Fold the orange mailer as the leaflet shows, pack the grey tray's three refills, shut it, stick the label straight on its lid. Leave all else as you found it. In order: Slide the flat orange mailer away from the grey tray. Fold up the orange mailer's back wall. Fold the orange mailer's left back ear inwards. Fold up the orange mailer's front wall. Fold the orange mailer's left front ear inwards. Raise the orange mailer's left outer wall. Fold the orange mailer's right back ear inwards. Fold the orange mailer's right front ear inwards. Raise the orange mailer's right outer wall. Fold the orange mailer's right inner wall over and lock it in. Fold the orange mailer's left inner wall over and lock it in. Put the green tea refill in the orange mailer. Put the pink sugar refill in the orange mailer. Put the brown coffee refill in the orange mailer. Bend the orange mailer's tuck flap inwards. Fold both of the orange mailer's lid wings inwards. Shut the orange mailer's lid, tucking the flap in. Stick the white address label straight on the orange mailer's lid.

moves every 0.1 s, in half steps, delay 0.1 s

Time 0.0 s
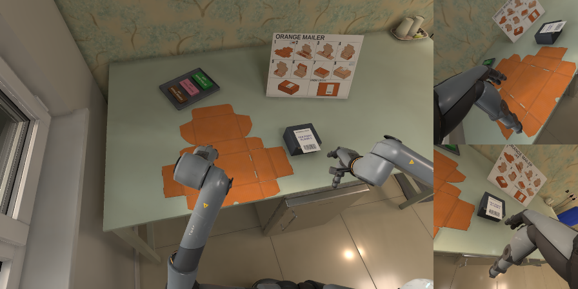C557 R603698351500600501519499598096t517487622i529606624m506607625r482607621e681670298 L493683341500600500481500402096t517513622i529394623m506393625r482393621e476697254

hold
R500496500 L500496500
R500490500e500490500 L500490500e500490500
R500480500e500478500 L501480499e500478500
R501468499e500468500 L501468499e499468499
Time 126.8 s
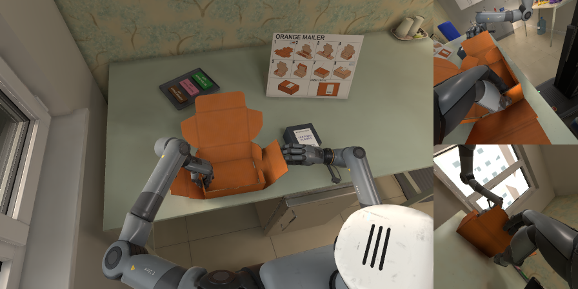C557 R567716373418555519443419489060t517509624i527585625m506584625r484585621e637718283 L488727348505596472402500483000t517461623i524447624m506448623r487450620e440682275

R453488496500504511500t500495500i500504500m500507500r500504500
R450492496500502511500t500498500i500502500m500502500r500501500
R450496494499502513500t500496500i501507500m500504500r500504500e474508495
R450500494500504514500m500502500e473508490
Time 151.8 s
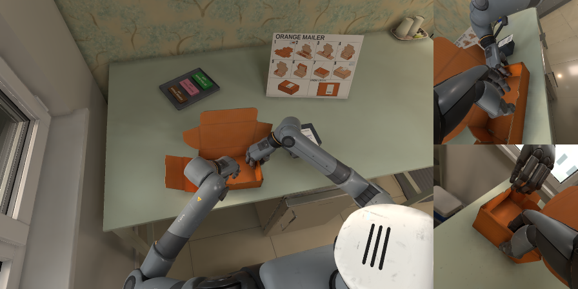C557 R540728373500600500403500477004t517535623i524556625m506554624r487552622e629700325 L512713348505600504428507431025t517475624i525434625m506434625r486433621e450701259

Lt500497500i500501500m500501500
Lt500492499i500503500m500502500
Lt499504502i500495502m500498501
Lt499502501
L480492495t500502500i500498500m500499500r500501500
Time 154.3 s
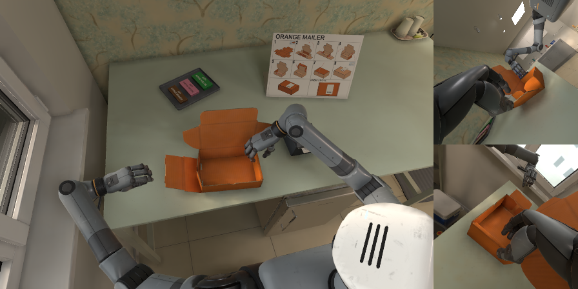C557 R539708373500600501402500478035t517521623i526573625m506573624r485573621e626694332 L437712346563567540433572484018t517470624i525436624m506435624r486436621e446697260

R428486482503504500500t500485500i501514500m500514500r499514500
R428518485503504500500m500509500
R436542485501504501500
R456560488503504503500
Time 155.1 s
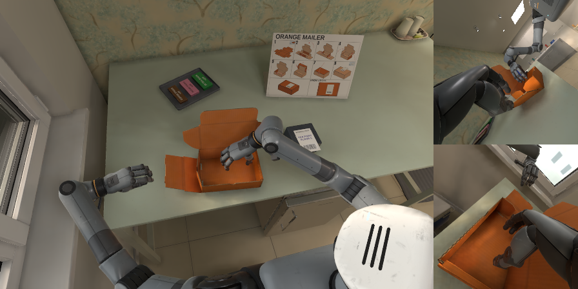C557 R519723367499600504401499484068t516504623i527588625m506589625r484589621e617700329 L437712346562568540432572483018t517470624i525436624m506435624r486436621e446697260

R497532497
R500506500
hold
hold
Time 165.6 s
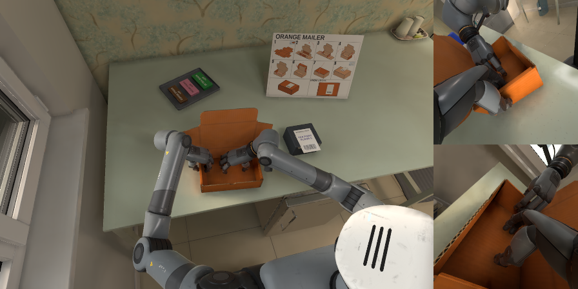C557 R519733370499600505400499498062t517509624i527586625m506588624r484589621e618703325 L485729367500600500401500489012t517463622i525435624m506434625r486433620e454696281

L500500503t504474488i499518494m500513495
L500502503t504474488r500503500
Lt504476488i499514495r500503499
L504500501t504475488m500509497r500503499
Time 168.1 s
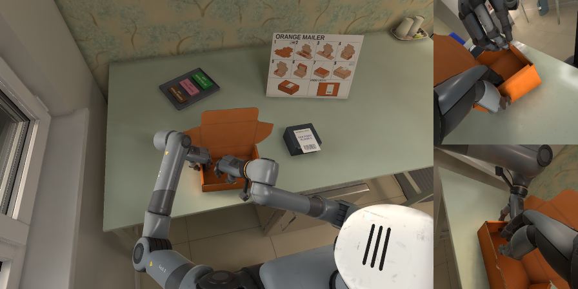C557 R506710350488599510423485562017t517530624i525563625m506563625r486564621e607712314 L484729367500600500401500489004t517459621i525439624m506439624r486437620e454696281

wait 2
Rt500501500i500501500
Rt515506500i501513502m500506502r500501500
Rt538523492i504541498m500528505r499512503
Rt549540477i506562485m500558499r496541501
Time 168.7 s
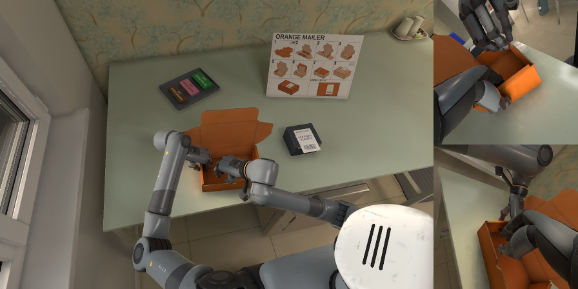C557 R506710350488599510423485562020t525532624i526571626m506567626r486564621e607712315 L484729367500600500401500489004t517459621i525439624m506439624r486437620e454696281

Rt536553462i506559476m500570485r494567486
Rt505554457i504539475m500559474r494562476
Rt487537471i502519483m500535477r496541474
Rt491515489i501505495m500519488r499509493
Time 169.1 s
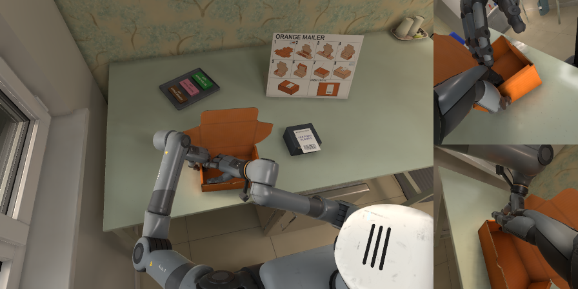C557 R507711349489599509423486562021t569592581i533637603m506623624r479634607e607712314 L484729367501600500401501488004t517460621i525439624m506439625r486437620e454696282

Rt496501501i498485511m500513492r500499501
Rt501488512i493434518m500469504r503476516
Rt493478519i492407486m500425482r507425511
Rt480470521i494423455m500419450r508403473
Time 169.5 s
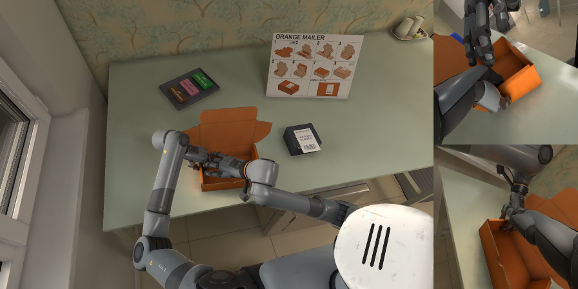C557 R506710350488599509423485562000t561595583i528598619m506609626r480625612e607712315 L484729367502600499401502488004t517460621i525439624m506439624r486438620e454696281

Rt479475516i498465452m500449442r505427442
Rt485485508
Rt492497500
Rt496498500m500500494r500501493
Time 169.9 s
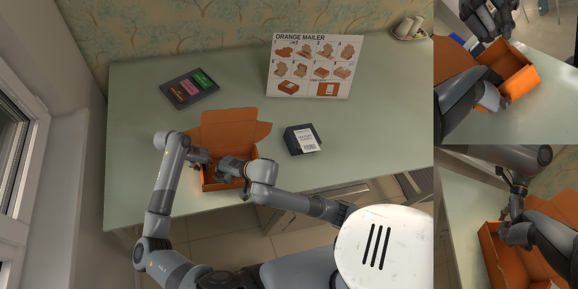C557 R506710350488599510423485562000t541567602i525542570m506540570r487537563e607712315 L484729367500600500401500489004t517460621i525439624m506439624r486438620e454696281

R496502499500502500500t497497501i500500498m500501496
R472510498500514500500t497498501e483490517
R448518496500526500500t498499500i500500498e466476534
R435524498501532499500t498500500i500500498m500500499e454466542 Lt504484493r500501500
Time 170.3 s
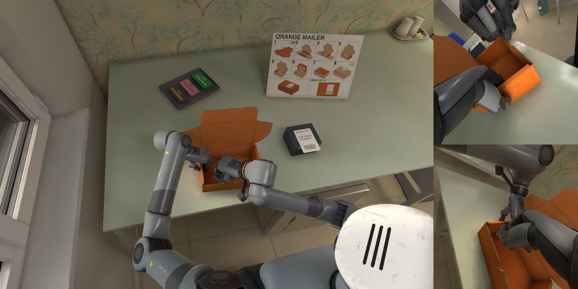C557 R502712350489599510427485567000t538564602i525542568m506541565r487538559e603709318 L485729367500600500401500489004t517460621i525439624m506439624r486438620e454697281

R435528498501534501500i500500498e447464537
R442536496501530501500i500500498e452464532 Lt503483493m500507497
R452544495501522501500e459476516 Lt503480491i499512496m500508497r500502499
R472538498500512500500i500501498 Lt503481492
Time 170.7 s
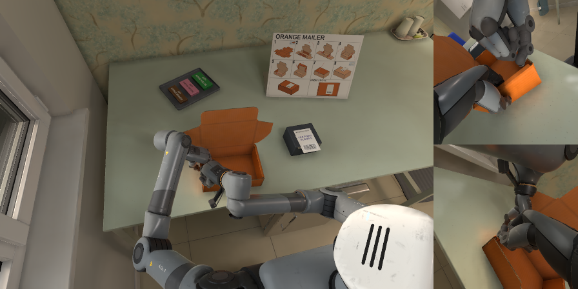C557 R489719349491599513444484582000t538564602i525542567m506540564r487538559e593702324 L484729367500600500401500489004t518459621i525439624m506439624r486438620e454696281

R490528499 Lt503483494i499510497
R501522499t500500499 Lt503481491i499512496
R503520500 Lt503482492r500501500
R503522500500500500500 Lt504479490i499513495m500509497r500502500
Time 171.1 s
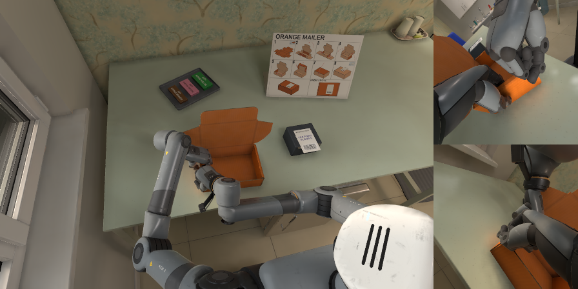C557 R487724349491599513447484583000t538564602i525544566m506540565r487538559e592703323 L484729367500600500401500489004t517459621i525439624m506439625r486438620e454696281

R503530500t499501500i500499499 Lt503483493i500510497m500507498r500501500
Lt504480491i499512496m500509497r500502499
R501530501 Lt504477489i499514495m500510496r500503499
Ri500499499 Lt505474487i499516494m500511495
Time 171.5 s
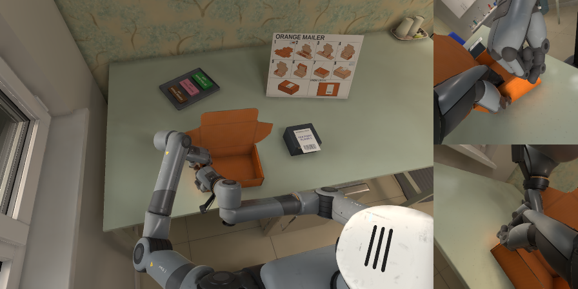C557 R487724349490598515447482583000t537563602i525543566m506540565r487538559e593703323 L484729367500600500401500489004t517459621i525439624m506439625r486438620e454696281

hold
Lt503480491i499512496m500508497r500502499
R501530499 Lt501493498i500504499m500503499r500501500
R501532499m500500501 Lt500501500i500499500m500499500r500499500
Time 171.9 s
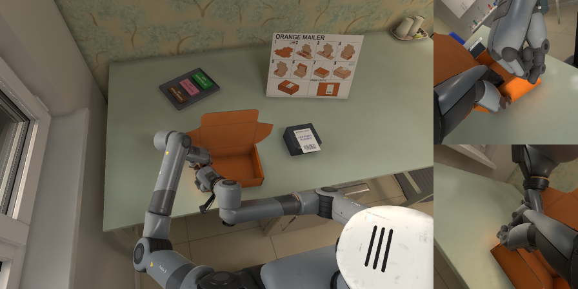C557 R487724349490598516448481583000t537563602i525543565m506540564r487538559e593704323 L484729367500600500401500489004t517460622i525439625m506439625r486438620e454696281

Lt500501500i500499500m500499500r500498500
R501532501 Lt500501500i500498500m500498500
Li500499500r500499500
Lm500499500r500501500
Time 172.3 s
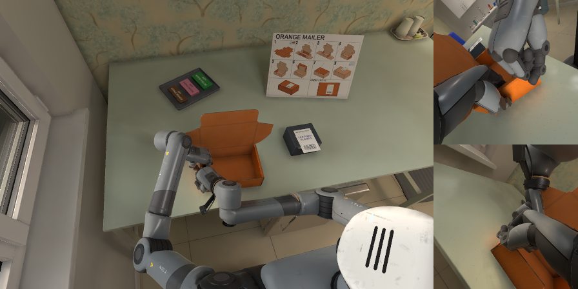C557 R487725349490598516448481583000t537563602i525543565m506540565r487538559e593704323 L485729366500600500401500489010t516463622i525437625m506437626r486437620e454697281

Lt501499499i500502500r500503500
Rm500500499 Lt501498499
L496504507
L494504509
hold
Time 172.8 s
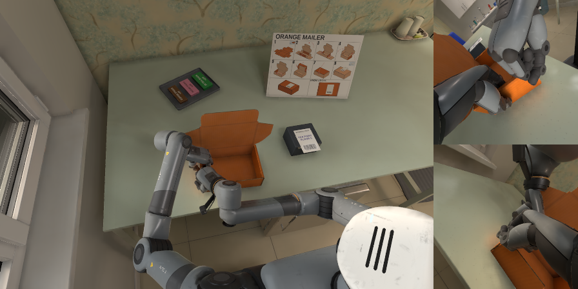C557 R487725349490598516448481583000t537563602i525543565m506540565r487538559e593704323 L485729367500600500401500489009t517462622i525438625m506437625r486439620e454696282

hold
R501516501 L496502504t500505502m500504499r500499501
R501500501 Lt500506502m500507499
R500484503
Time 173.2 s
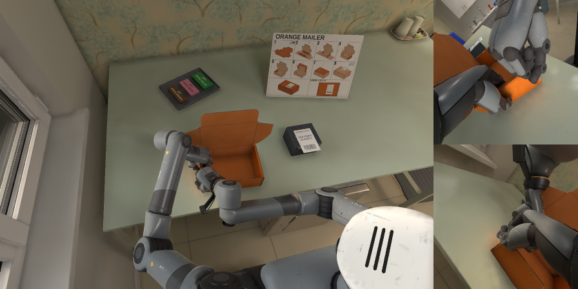C557 R487724349491599514447483583000t537563602i525543565m506540565r487538559e592704323 L484730367500600500401500489011t517466623i525438625m506439625r486438621e454696282

R504466501 Lt500496499i500504499m500502499r500501500
R524442507e510482521 Lt501481493i499511496m500504497r500503499
R547430512e534468542 L504500499t503469487i499518493m500507496r500505498
R572444518e556484529 L517500497500496500500t504470486i499518493m500509496r500505498
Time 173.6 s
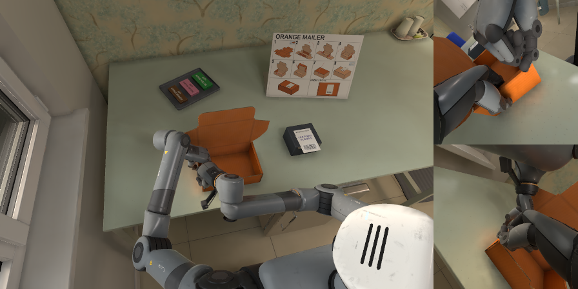C557 R492714350492599514447484583000t537563602i525543565m506540564r487538559e595700327 L484730367500600500401500489004t517462622i525441624m506442624r486441620e454696282

R589468520e571508505 L533500498500494500500m500509496
R599486519e583516492 L544500495500492500500i499518492
R601492517e589510489 L549500495500490500500m500510495
R601496514499496499500e596506485 L545500494500490500500
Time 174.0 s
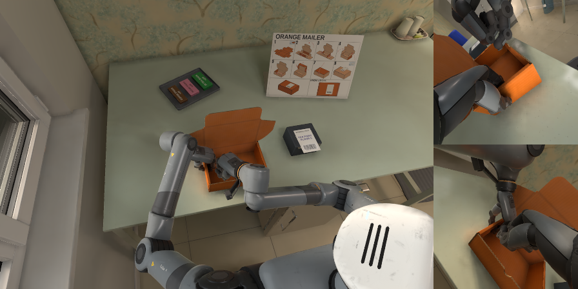C557 R511709354491599514447484583000t537563602i525543565m506540564r487538559e612702327 L492730367500600500401500483003t517462622i525442624m506442624r486442620e456699280

R601496514499490499500e602500479 L537500497500492500500
R599496516499484499500e610490473 L521500498
R598496517500480500500e614480466
R601498517500476500500
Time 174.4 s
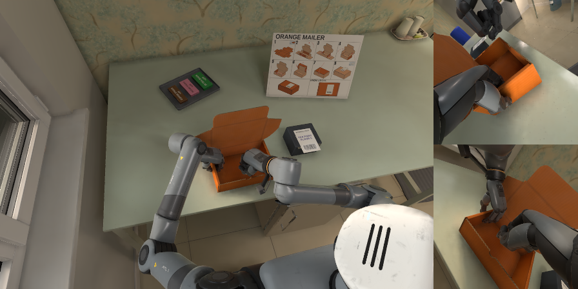C557 R533708358490599512438484577000t537563602i525543565m506540564r487538559e636700322 L497729367501600500402501479003t517462622i525442624m506442624r486442620e457700280

R599498519499476499500
R599494521499476499500
R599492524497476500500 L500500500
R599492527499474501500
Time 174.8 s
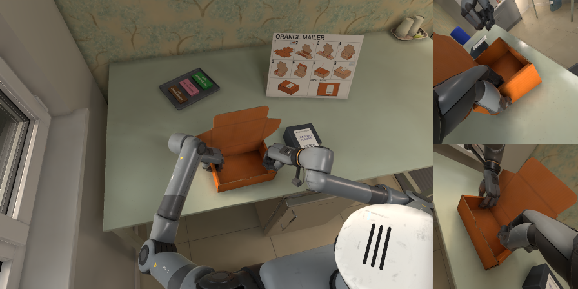C557 R554707362489599510425485564000t537563602i525543565m506540564r487538559e659690311 L497730366501600500402501479003t517462622i525442624m506442624r486442620e457700280

R598492529500474500500
R597492530499476499500
R594490533499476499500e546438461
R588488541500476500500
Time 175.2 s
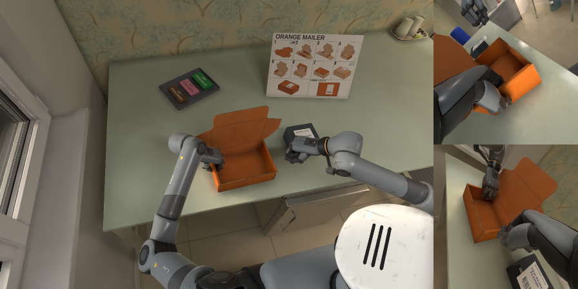C557 R575705369488599508414486549000t537563602i525543565m506540564r487538559e673675302 L497730366501600500402501479003t517462622i525442624m506442624r486442620e457700280

R581486551500476500500
R569482564499474499500
R557478576497474500500
R551478583497474500500
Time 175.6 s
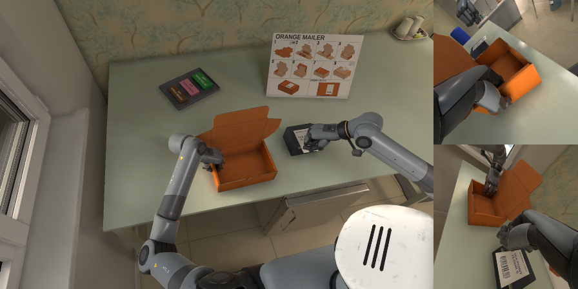C557 R590701383486599505407486532000t537563602i525543565m506540564r487538559e673671305 L497729366501600500402501479003t517462622i525442624m506442624r486442620e457700280

R543480579499476499500
R526486548501484499500
Lt506472486m500509496
hold
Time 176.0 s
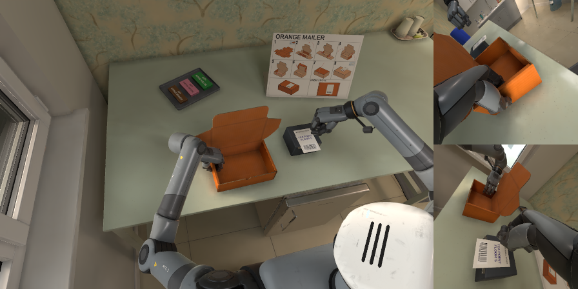C557 R596698394486599503403486521000t537563602i525543565m506540564r487538559e668671313 L497730367501600500402501479003t517462622i525442624m506442624r486442620e457700280

R501500496500502500500
hold
hold
L501500501
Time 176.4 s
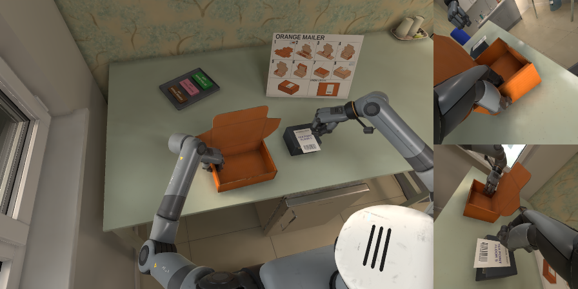C557 R596698393486599503403486522000t537563602i525543565m506540564r487538559e668671313 L497730366501600500402501479003t517462622i525442624m506442624r486442620e457700280

R499502501 L503498497
hold
hold
hold
